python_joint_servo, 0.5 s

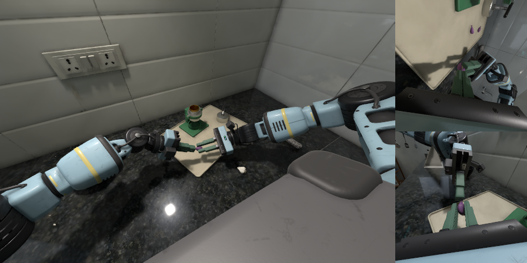R joints 114 63 -132 103 -155 -36 24, 472 -205 71, 28 93 -24, 94 -21 28, 16. L joints 94 9 -90 73 -50 41 25, 478 -170 81, -21 -86 -46, -4 -46 88, 0. Torso joints 440. Base. Head -27 45. Camera 167 -37 514, 63 -32 -71, -46 -89 0
right.servo_j([1.997, 1.103, -2.299, 1.805, -2.699, -0.633, 0.416])
right.gripper.move(0.016)
left.servo_j([1.646, 0.152, -1.574, 1.269, -0.867, 0.721, 0.428])
left.gripper.move(0.000)
torso.move(0.440)
base.move(0.000, 0.000, 0.000)
head.move(-0.473, 0.785)

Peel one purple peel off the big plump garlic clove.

right.servo_j([1.994, 1.102, -2.298, 1.802, -2.698, -0.634, 0.414])
right.gripper.move(0.031)
